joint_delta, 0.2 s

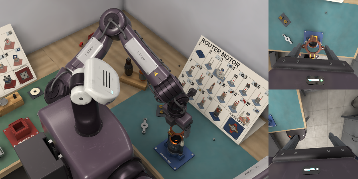R joints 4 142 -7 97 -81 51 96, 368 -492 338, 0 0 -100, 0 -100 0, 110. L joints 127 8 -108 110 -69 20 16, 407 -27 187, 17 1 -99, 7 -100 0, 84. Torso joints 736. Base. Camera -169 -537 1269, 38 53 -75, 81 -59 0

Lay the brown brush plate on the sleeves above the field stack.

L498500499501501497501490 B500500500
